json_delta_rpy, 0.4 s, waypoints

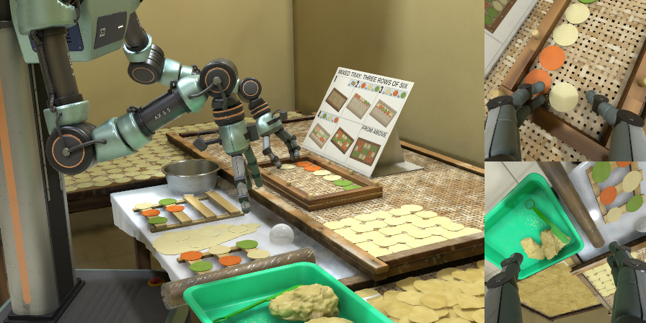R 452 -259 229, 20 0 -98, 0 100 0, 126, tips 0 -75 146, 12 74 147, -12 74 147. L 485 459 97, 46 -20 -86, -56 -82 -11, 62, tips 0 40 146, 12 -38 147, -12 -40 147. Base. Camera 599 -1537 653, -12 96 -27, 99 11 -5

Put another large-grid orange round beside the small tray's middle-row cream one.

{"right": {"position": {"x": -0.1, "y": 0.0, "z": 0.1}, "middle": {"middle_x": 0.0, "middle_y": -0.1, "middle_z": 0.0}}, "left": {"position": {"x": -123.6, "y": -93.6, "z": 29.0}, "rotation": {"roll": 0.0, "pitch": 0.3, "yaw": -21.3}, "thumb": {"thumb_x": 0.0, "thumb_y": 0.5, "thumb_z": 0.0}, "index": {"index_x": 0.0, "index_y": -0.3, "index_z": -0.1}, "middle": {"middle_x": 0.0, "middle_y": -0.6, "middle_z": 0.0}}, "base": {"forward": 0.0, "left": -0.1, "turn_left": 0.0}}
